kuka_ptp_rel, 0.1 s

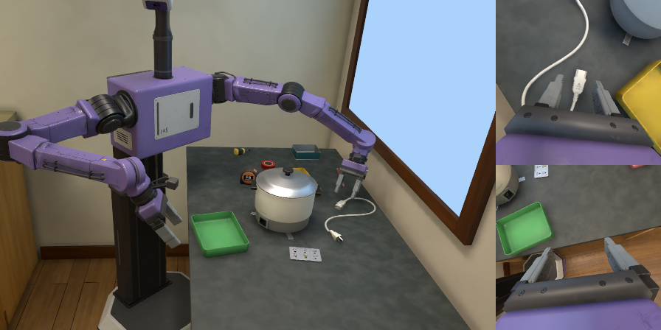R joints 148 90 26 122 81 61 -36, 476 -295 176, 38 42 -82, 74 -68 0, 94. L joints 99 24 -26 43 81 -93 76, 581 456 61, 9 -52 -85, -98 -17 1, 56. Torso joints 813. Base. Camera 1248 -929 877, -58 69 -44, 74 67 8

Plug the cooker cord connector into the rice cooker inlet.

L: PTP_REL {A1 -1.88, A2 0.37, A3 0.75, A4 -2.25, A5 -0.01, A6 -0.50, A7 0.56}
